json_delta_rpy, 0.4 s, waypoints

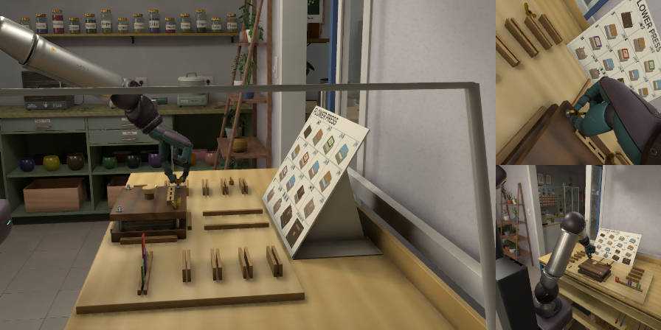R 573 82 107, 2 -20 -98, 98 20 -2, 2, tips 15 35 124, 16 60 125, 7 45 63, -10 43 56, -22 41 51. Base. Camera 615 -1172 427, 10 97 -23, 99 -11 -1

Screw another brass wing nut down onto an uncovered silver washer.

{"arm": {"position": {"x": -0.4, "y": 0.9, "z": 5.5}, "grip": 0.00, "thumb": {"thumb_x": 2.2, "thumb_y": 13.2, "thumb_z": -4.1}, "index": {"index_x": 2.1, "index_y": -13.0, "index_z": -4.4}, "middle": {"middle_x": -0.1, "middle_y": -0.5, "middle_z": 0.2}, "ring": {"ring_x": -0.2, "ring_y": 0.3, "ring_z": -0.2}, "little": {"little_x": 0.5, "little_y": 0.0, "little_z": 0.0}}}
